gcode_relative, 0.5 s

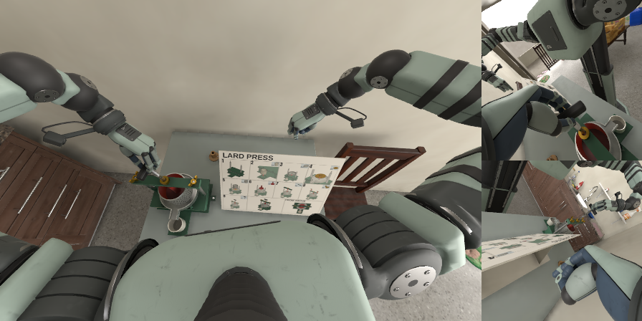R 391 -236 290, 0 1 -100, -12 99 0, 0, tips 17 37 67, 15 40 104, 5 37 63, -8 34 55. L 318 214 346, -30 12 -95, 38 93 0, 13, tips 13 -25 105, 21 -50 105, 6 -51 105, -8 -36 47. Base. Head -8 64. Camera 115 -9 738, 43 -6 -90, -14 -99 0

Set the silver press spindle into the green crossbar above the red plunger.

T2 G91 G1 X0.1 Y-0.2 Z-11.7 A0.0 B0.0 C0.0 S0.4
T2 M100 (thumb) 1.7 0.1 0.1
T2 M100 (ring) 0.0 -1.0 0.1
